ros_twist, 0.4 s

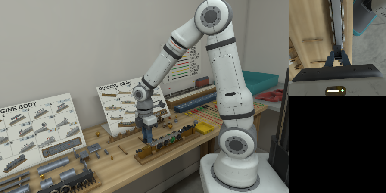R 392 -138 947, 0 0 -100, -62 78 0, 24. Base. Camera 289 590 1403, 13 -94 -33, -99 -11 -9

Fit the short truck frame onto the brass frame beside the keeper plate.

twist: {linear: {x: 0.000, y: 0.023, z: -0.003}, angular: {x: -0.02, y: 0.00, z: 0.03}}
gripper: {position: 0.000}
cmd_vel: {linear: {x: 0.000, y: 0.000}, angular: {z: 0.000}}
